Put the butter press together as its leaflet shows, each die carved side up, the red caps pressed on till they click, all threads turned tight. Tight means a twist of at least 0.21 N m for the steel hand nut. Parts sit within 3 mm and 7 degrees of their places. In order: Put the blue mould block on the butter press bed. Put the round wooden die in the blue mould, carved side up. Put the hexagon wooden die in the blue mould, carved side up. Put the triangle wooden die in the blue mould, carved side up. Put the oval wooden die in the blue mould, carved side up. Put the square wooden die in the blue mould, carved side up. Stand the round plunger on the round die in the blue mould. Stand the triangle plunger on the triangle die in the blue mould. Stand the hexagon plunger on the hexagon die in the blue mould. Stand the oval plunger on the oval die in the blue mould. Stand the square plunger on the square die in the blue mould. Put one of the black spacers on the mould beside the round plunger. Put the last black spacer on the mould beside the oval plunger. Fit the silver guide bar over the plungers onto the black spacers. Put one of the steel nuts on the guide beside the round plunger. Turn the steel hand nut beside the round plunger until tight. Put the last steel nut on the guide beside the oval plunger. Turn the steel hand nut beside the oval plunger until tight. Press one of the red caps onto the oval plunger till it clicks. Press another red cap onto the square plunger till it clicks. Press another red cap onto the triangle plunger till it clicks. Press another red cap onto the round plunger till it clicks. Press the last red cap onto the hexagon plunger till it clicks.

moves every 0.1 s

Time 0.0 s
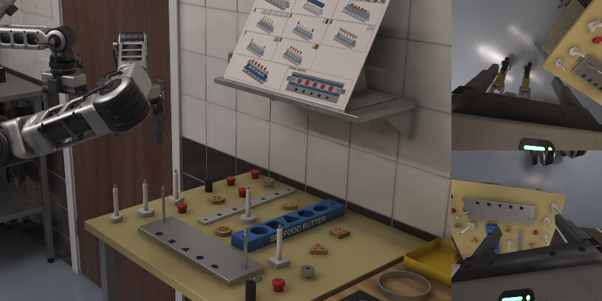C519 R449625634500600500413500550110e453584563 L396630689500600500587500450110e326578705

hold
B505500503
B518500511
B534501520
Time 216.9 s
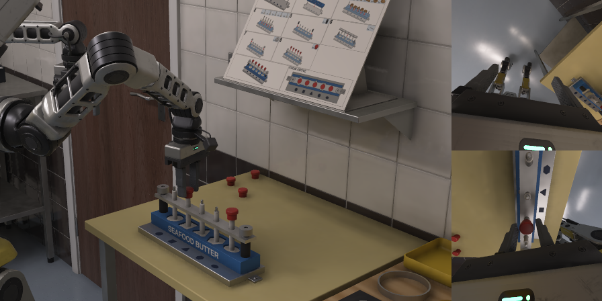C519 R478658633500600500443500418036e446566579 L398630713500600500591500458110e327579723

R500498501
R500491500
R500483501500499499500
R502480505498494497500e498501495
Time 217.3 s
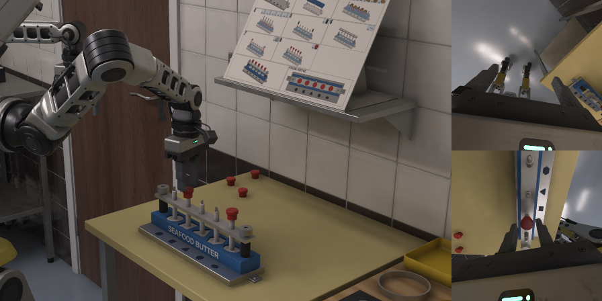C519 R478653633501600499445500417036e444565579 L398630713500600500591500458110e327579723

R505481511497489495500e506507497
R510484518496488494500e511505506
R513486522496488493504
R516496525497487493500
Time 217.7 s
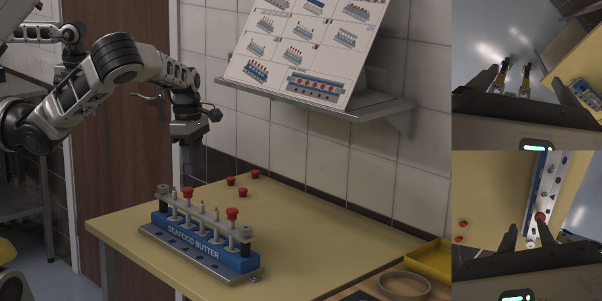C519 R482647640510599495458500409040e448567581 L398631713500600500591500458110e327579723

R517507526498486494500
R518518528499485494500
R518523531499484495500
R517525535500483495500
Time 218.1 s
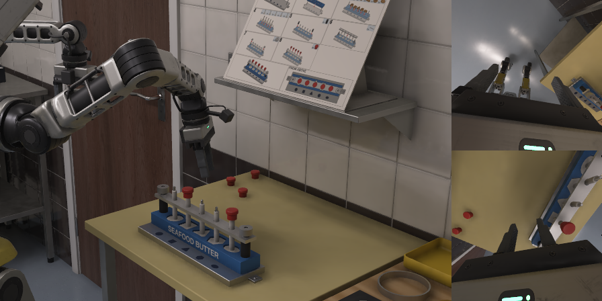C519 R490654654520598496483500401040e458571591 L398630713500600500591500458110e327579723

R517525537500482495500
R517524539500482496500
R517522542501482496500
R516520544502482496500
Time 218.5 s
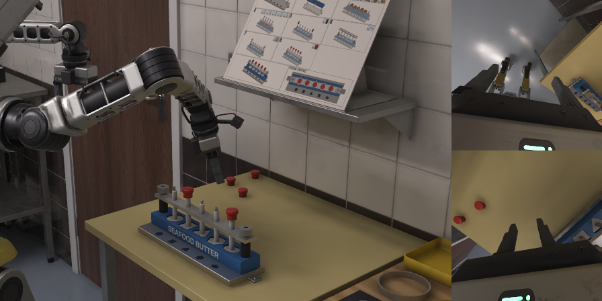C519 R497663669525597501506500400040e466578606 L398630713500600500591500458110e327579723

R516519546502483496500
R516518547501483495500
R516518547502482495500
R516517547503483495500
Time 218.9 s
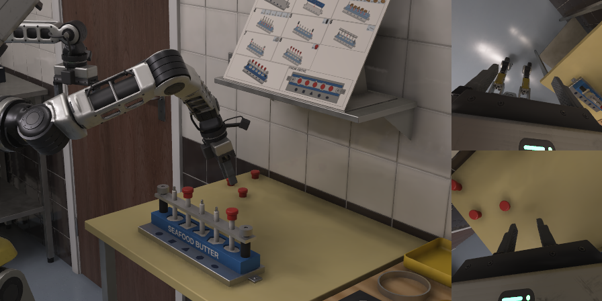C519 R504671689530595510532500405040e468583624 L398630713500600500591500458110e327579723

R515516544503484495500
R512515535502487496500
R509513523502491496500
R505507512
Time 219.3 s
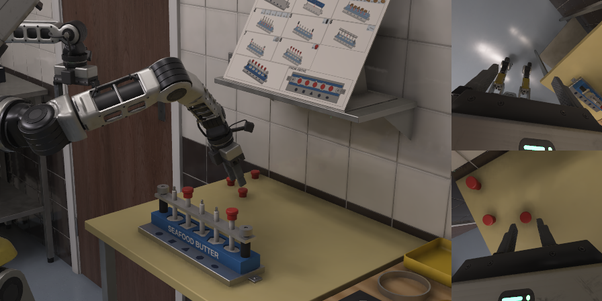C519 R509678704533593518549499413040e468590636 L398630713500600500591500458110e327579723

R502502504
hold
hold
R504509502
R508517503
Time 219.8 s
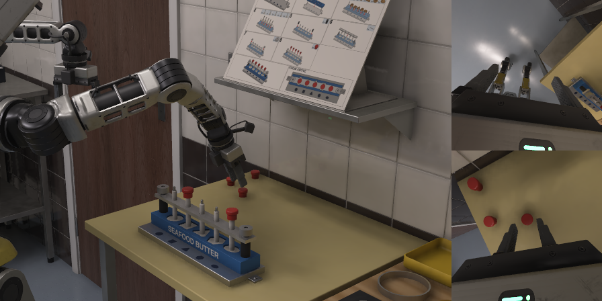C519 R510680705534592519550500413040e468591638 L398630713500600500591500458110e327579723

R508520504500499500500
R506516504e497507514
R503509502e496501512
Re497498505
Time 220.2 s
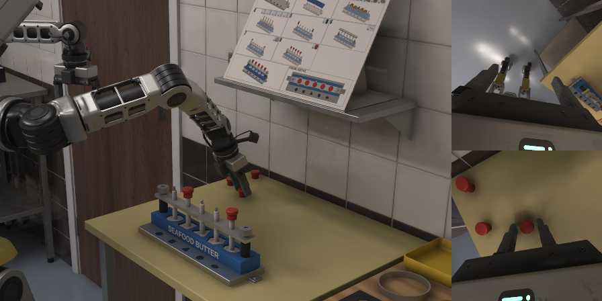C519 R513687706533592519550500414040e468595643 L398630713500600500591500458110e327578723

hold
R500500500500500500460
hold
hold
